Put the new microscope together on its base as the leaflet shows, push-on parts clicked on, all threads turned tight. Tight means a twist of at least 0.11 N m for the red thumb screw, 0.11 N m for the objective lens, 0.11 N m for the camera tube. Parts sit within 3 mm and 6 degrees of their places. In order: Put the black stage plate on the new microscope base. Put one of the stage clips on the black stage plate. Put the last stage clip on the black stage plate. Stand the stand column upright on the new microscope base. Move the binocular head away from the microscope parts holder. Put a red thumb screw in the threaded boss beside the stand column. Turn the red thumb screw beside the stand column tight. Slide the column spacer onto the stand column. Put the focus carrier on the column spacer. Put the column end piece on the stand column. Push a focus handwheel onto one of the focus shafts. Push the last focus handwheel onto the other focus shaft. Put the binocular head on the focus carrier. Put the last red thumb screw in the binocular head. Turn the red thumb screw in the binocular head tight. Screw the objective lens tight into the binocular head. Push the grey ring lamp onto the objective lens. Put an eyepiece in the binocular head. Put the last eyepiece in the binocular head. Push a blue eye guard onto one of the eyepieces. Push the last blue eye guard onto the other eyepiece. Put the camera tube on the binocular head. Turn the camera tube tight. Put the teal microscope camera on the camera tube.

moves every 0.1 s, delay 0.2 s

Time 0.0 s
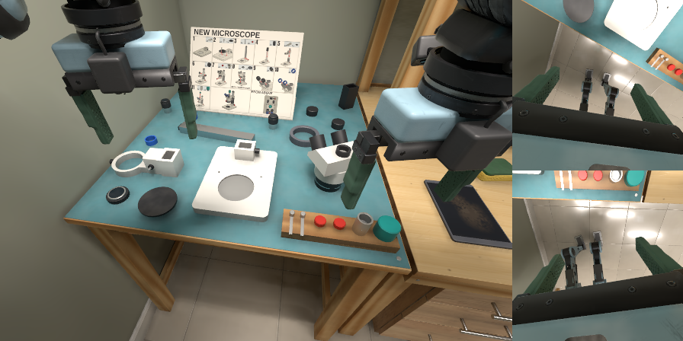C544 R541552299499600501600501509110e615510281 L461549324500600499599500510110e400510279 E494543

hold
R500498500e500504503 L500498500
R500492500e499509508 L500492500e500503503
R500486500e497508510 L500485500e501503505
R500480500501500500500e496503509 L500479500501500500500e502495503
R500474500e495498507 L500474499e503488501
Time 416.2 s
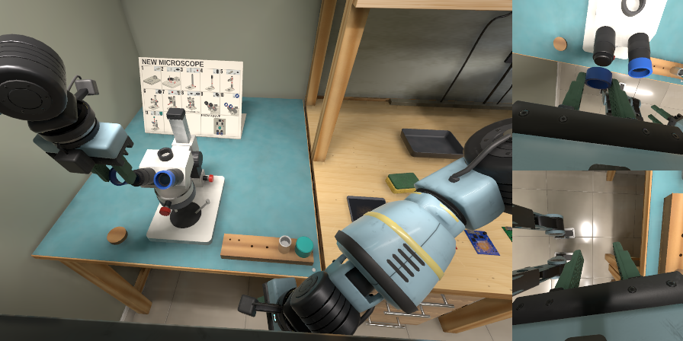C547 R500639281459591511486482597046e581550304 L435585326500599517600501492036e368536279 E503547

hold
hold
hold
hold
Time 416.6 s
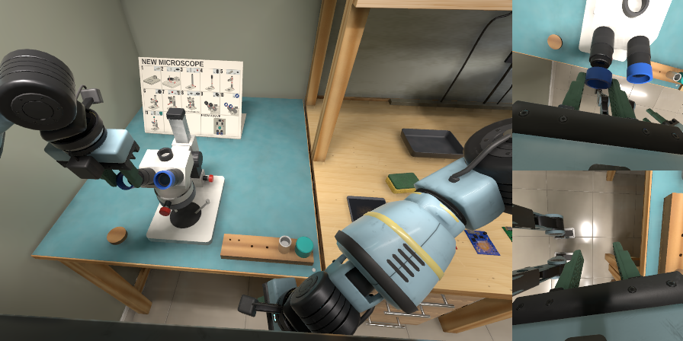C547 R500639281459591511486482597046e581550304 L435587327501599517600500494036e368537280 E503547

L500500501
L500499501
hold
hold
hold
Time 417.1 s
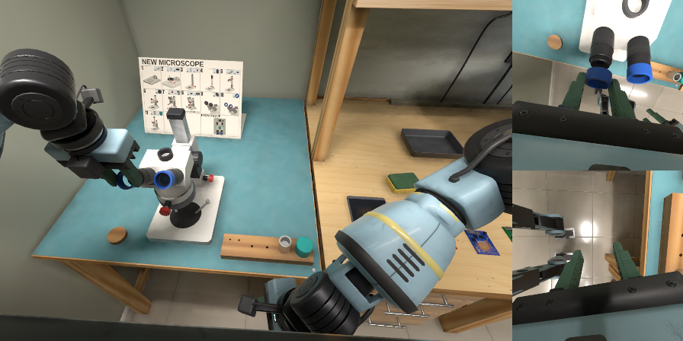C547 R500639280459591511486482597046e581550304 L435587328501599517600500494036e368537280 E503547

L500506505501499500500
L501511510
L501511511
L501509509501500499500
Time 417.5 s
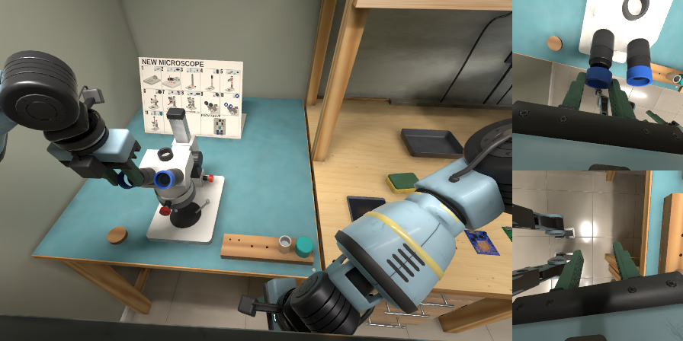C547 R500639281459591511486482597046e581550304 L435589330501598518600500495036e369538281 E503547

L500505505
L500503503
hold
hold
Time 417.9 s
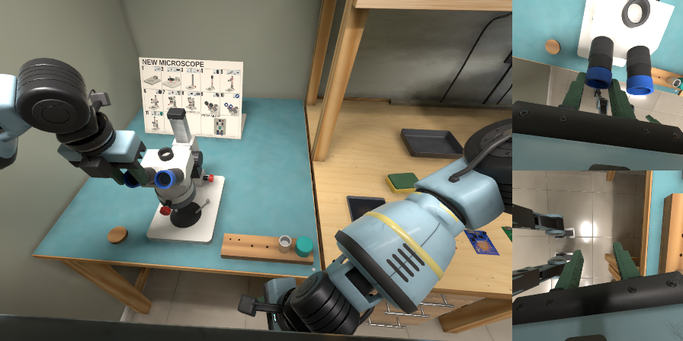C547 R500639281459591511486482597046e581550304 L436591332502598518600499495036e369539282 E503547

L501505504
L501508505
L501510506
L502511507
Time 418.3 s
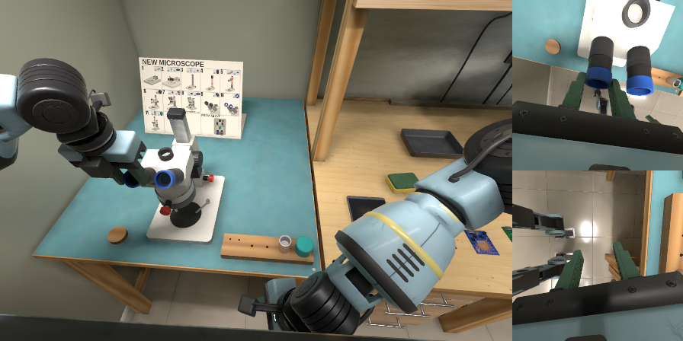C547 R500639281459591511486482597046e581550305 L435591332501598518600500496036e369539282 E503547

L502512508
L502513509
L502514509
hold
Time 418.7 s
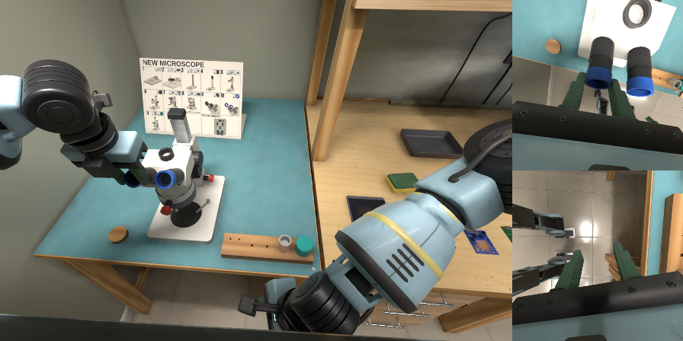C547 R500639281459591511486482597046e581550305 L436592333501598518600500496036e370539283 E503547

hold
L502514509
L503515509
L503515509500502498500
hold
L502515510501501499500
L502515510502500500500
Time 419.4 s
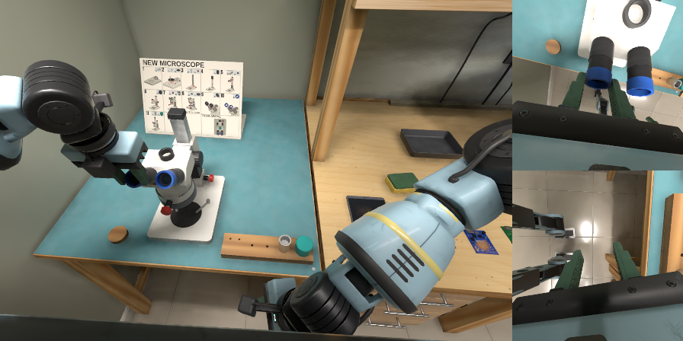C547 R500639281459591511486482597046e581550305 L436592333501598518600500495036e369539283 E503547

L502515510501499501500
L502515509499498501500e505500506
L502514509498500500500
L502514509497501498500
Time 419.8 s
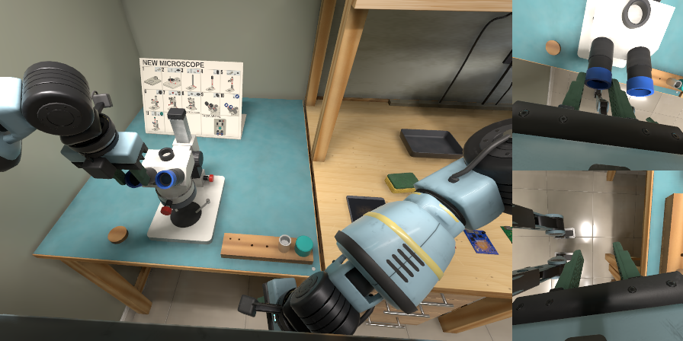C547 R500639281459591511486482597046e581550305 L436592333500598519600501496036e370539284 E503547

L502512508499501498500
L501510507501501499500
L501508505502501499500
L501505503
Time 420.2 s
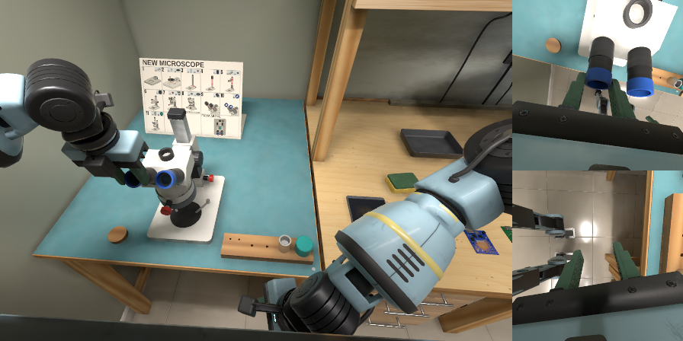C547 R500639281459591511486482597046e581550305 L436592332500599517600500496036e370538283 E503547

L500503502
L500501501
hold
hold
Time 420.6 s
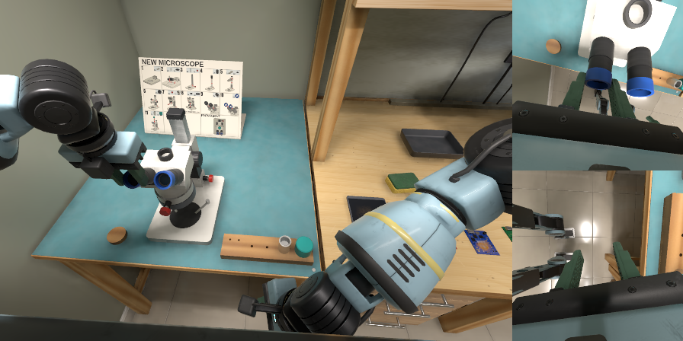C547 R500639281459591511486482597046e581550304 L435591331501598518600500496036e369538281 E503547

hold
L501501501500501500512
hold
hold
hold
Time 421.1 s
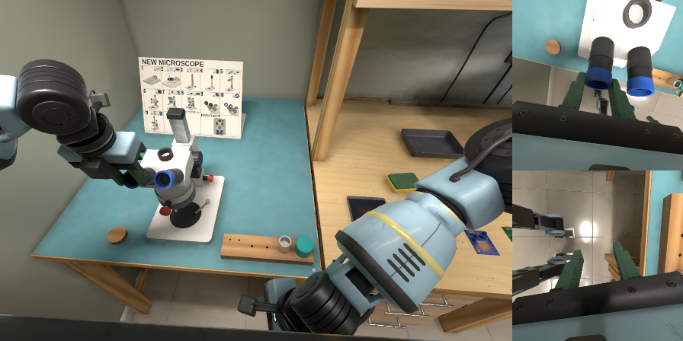C547 R500639281459591511486482597046e581550304 L436591332501598518600500495047e369538282 E503547

L499499499
L499489497
L502480494500499500500
L514483486499495499500
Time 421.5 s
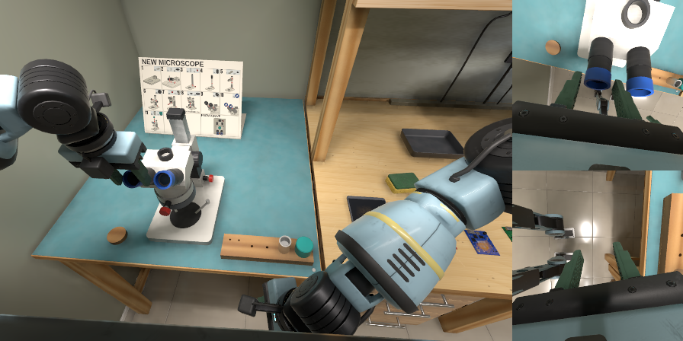C547 R500639281459591511486482597046e581550304 L435590331501598518600500495048e369537281 E503547

L528494478498492499500
L539508475498490498500
L544518477497488498500e525501527
L547524483497487498500e533504532
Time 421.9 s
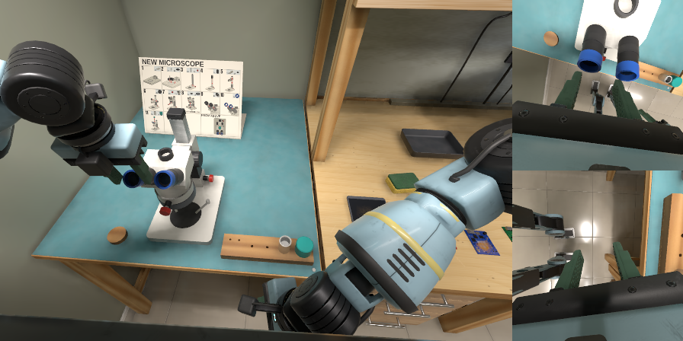C547 R500639281459591511486482597046e581550304 L446586323501599517600498506048e374536286 E503547

L548525491497486498500e538508533
L548528499496485497500e542513532
L546527506497484497500
L545529509497484498500
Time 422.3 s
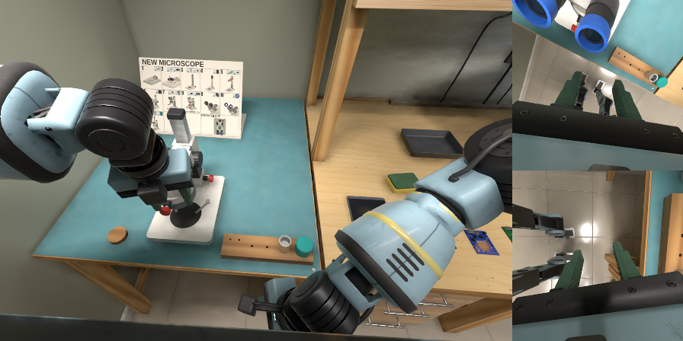C547 R500640281459591511486482597046e581550304 L464595318500599513597497524048e390539301 E503547

L545530510497484498500
L544534508497484498500
L542535505498484498500
L540537503498484498500e541522508
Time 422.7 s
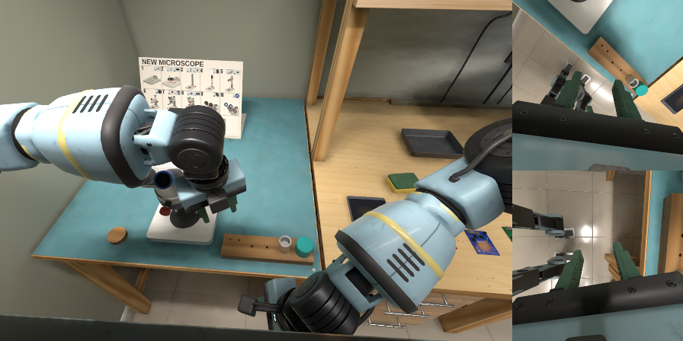C547 R500639281459591511486482597046e581550304 L486610322500600508587496549048e410548310 E503547

L539538503497484498500e541522505
L537536504497484499500
L535533505498484499500
L529527506498486499500
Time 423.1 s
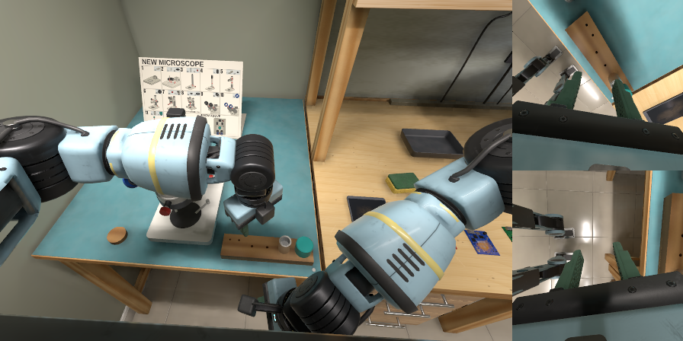C547 R500639281459591511486482597046e581550304 L502624323500600504574497567048e428558312 E503547

L523522507498489499500
L519517507499490500500
L516514506499492500500
L510508504
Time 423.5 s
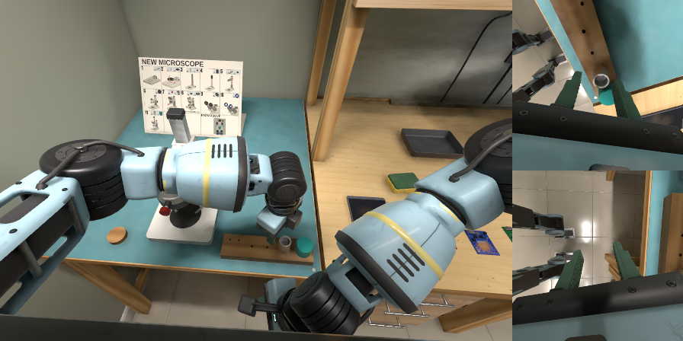C547 R500639281459591511486482597046e581550304 L515636325500600501558500581048e441565310 E503547

L503502502500499499500
hold
hold
L499505494500500500494
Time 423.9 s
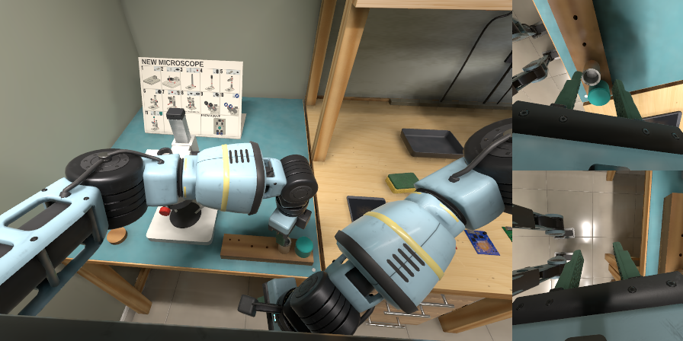C547 R500639281459591511486482597046e581550304 L517638327500600500555500584048e444567309 E503547

L498509490
L498515492
L499518498e503506497
L500519500
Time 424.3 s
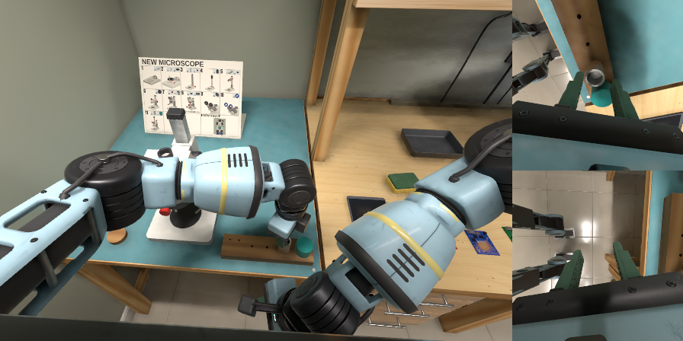C547 R500639281459591511486482597046e581550304 L517642324500600500555500584042e443569309 E503547

L501515500
L500510499
L500502500500500500500
hold
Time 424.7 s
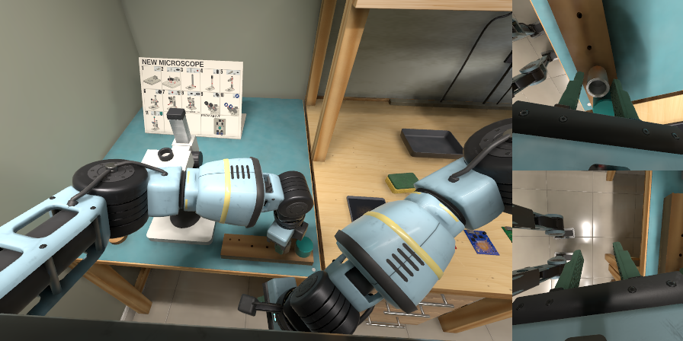C547 R500640281459591511486482597046e581550304 L517648324500600500555500584042e444572308 E503547

hold
R500500500500500500540 L500500500500500500480
R500500500500500500540
R500500500500500500540
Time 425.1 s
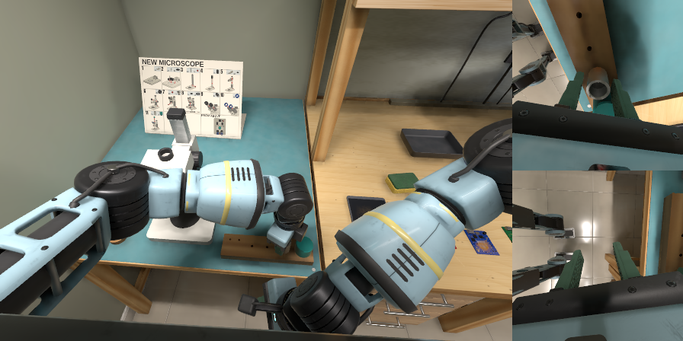C547 R500640281459591511486482597053e581550304 L517648324500600500555500584036e444572308 E503547

R500500500500500500534
hold
hold
L500499500
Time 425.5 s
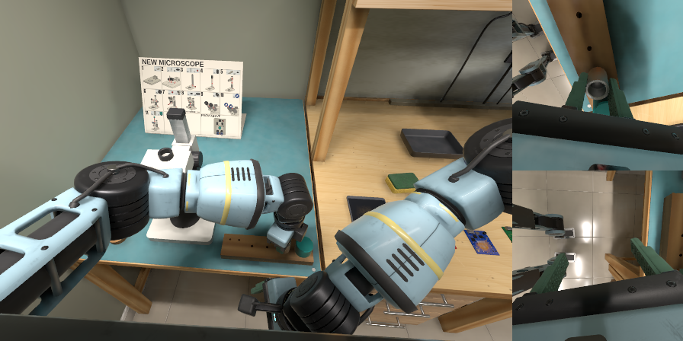C547 R500640281459591511486482597102e581550304 L517648324500600500555500584031e444572308 E503547

L500490500
L498479500
L491473503500502501500
L483471507500504501500
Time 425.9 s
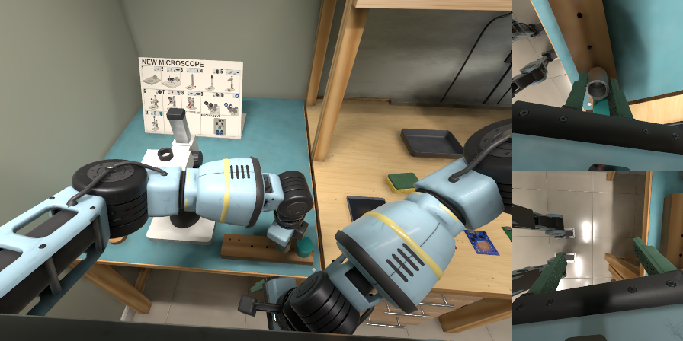C547 R500639281459591511486482597102e581550304 L516644324500600500555500584031e443570309 E503547

L475468511500506502500e477478508
R499499502500500501500 L468465513499507503500e475474507
R495495509500501504500 L466463514499507505500e477474505
R491491518500501508500 L467462514499508506500e480474504
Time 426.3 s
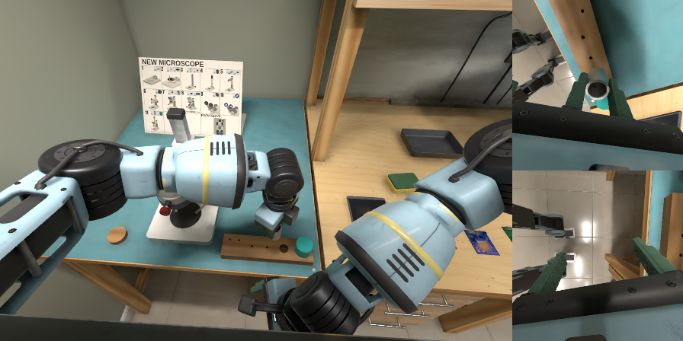C547 R500639281459590511487482597102e582550304 L506630328497600500562502579031e433560312 E503547

R489489523499501511500 L468462514499508508500
R488487525499501512500 L469460514499508508500
R485484530499501514500 L469459514498508508500
R483482534499501516500 L469460514498508508500
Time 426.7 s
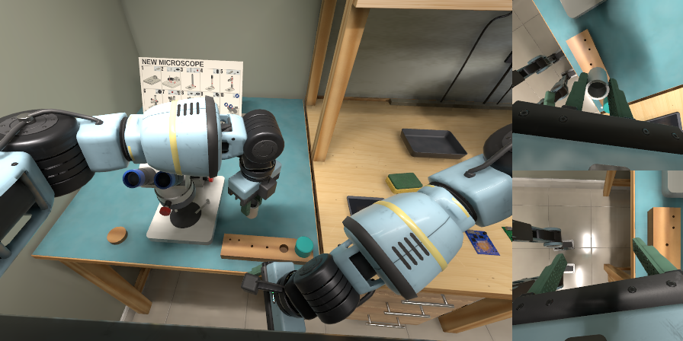C547 R494634292444582511491481598102e588548302 L490610335486599500571510570031e425549313 E503547

R483479538498502517500 L468461515499507507500
R483478540498502517500 L468461515499507506500e485474497
R482477542498501518500 L466463515499507503500e480476495
R481478542498501518500 L464467515499506500500e474482492
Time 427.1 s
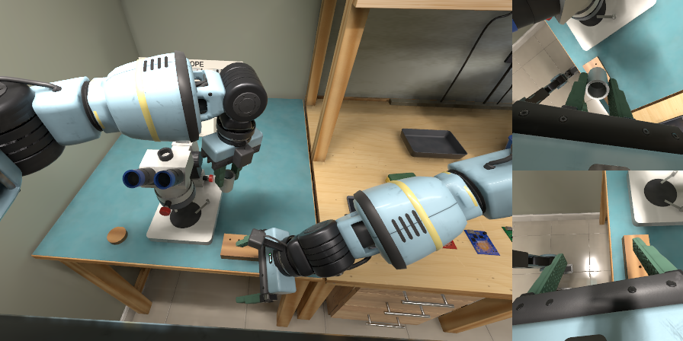C547 R487624308425566510498482598102e593548300 L476593342477597500577519561031e419538312 E503547

R480479542497501518500 L462472516499505495500e467488489
R478479542497501518500 L460475516500505491500
R477480542497501518500 L458481517502505488500
R477480542497500518500 L458485516502505486500
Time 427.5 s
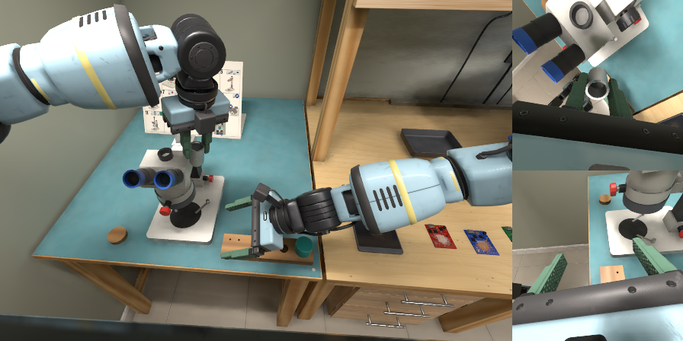C547 R479616325412547509503486599102e589549301 L462582348484599500583513555031e405533307 E503547

R478482539498500518500 L464491514501507489500
R480484536498500517500 L472496512502507494500
R483487531497500517500 L484505508501505497500
R485489525497500516500 L494511503
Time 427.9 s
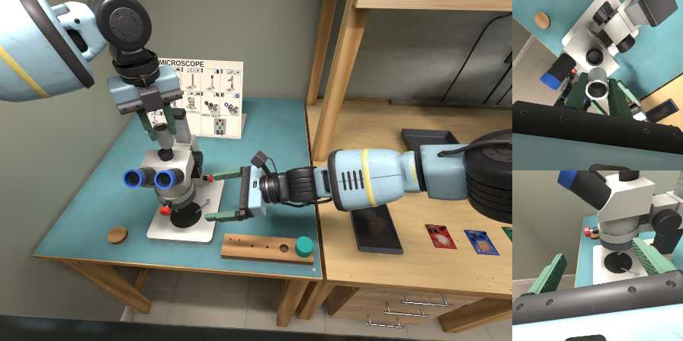C547 R470608342403523507505491599102e579556303 L446578354500600503588498547031e391534300 E503547

R487493518497500514500 L498510501
R490493514498500511500
R494496507499500507500 L500500500501500500500
hold
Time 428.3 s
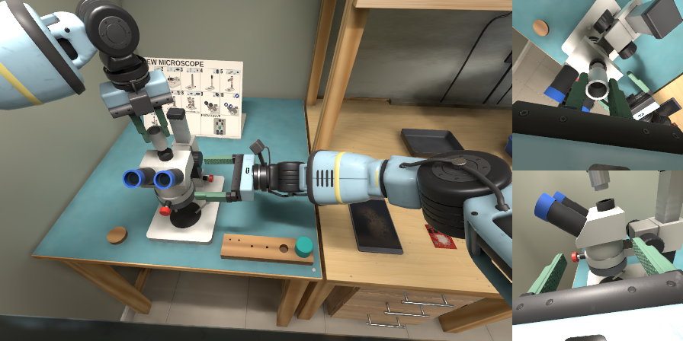C547 R464604351400502506506496600102e569565303 L444581355502600503589497545031e389536300 E503547

hold
hold
hold
hold
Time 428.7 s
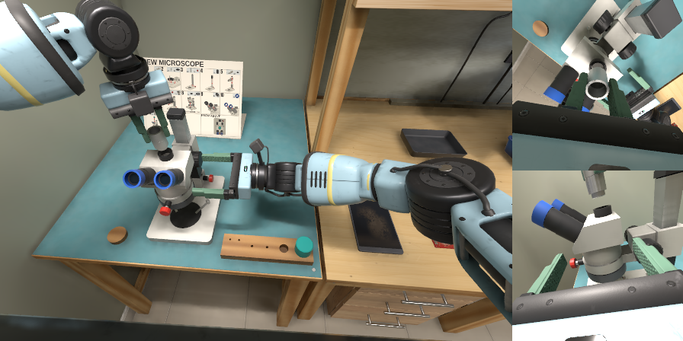C547 R464604351400500506506497600102e567566303 L444582355502600504589497545031e389536299 E503547

R500501501
hold
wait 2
R493500499501499499500 L501507501499499501500
R486499499 L501513502498499502500
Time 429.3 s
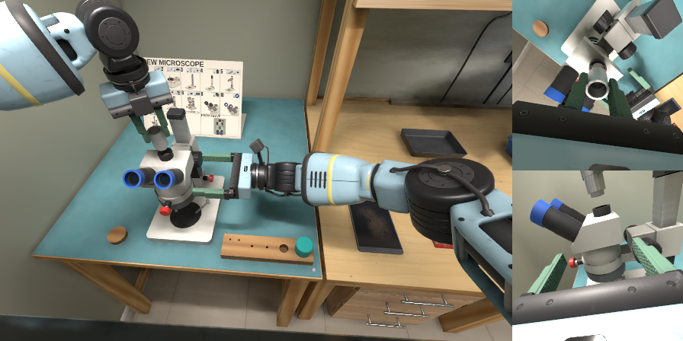C547 R464604352400500506506497600102e567566303 L444582355501600504589497545031e389536299 E503547

R483499500 L501515502498499502500e504502503
R485500501 L500512501
R487500500 L500506500
R489500501
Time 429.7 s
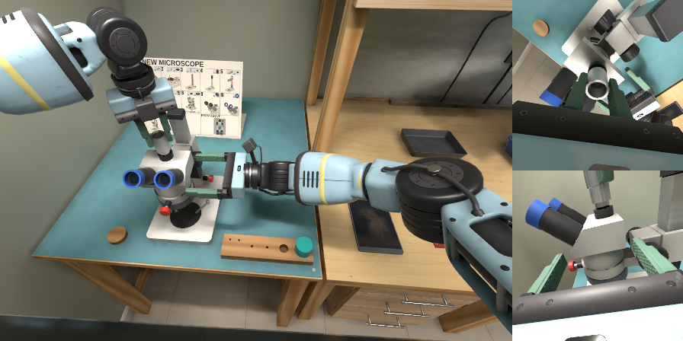C547 R458604351400501505505496600102e561566303 L444586356499600502589500546031e390537300 E503547

R493500501
hold
R500500500501500500500
hold
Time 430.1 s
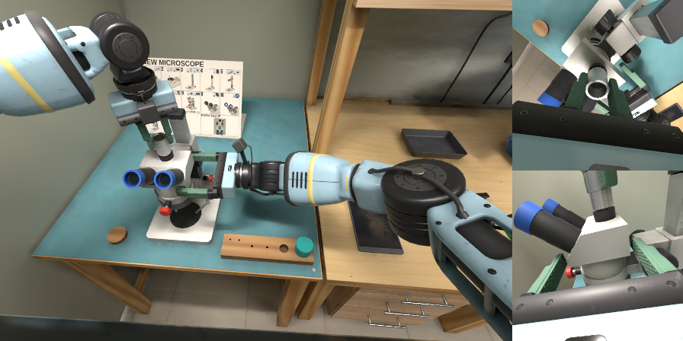C547 R454604352400501505505496600102e559567303 L444587356499600502589500546031e390537301 E503547

hold
R500500501500500500497
R500500501500500500496
R500500500
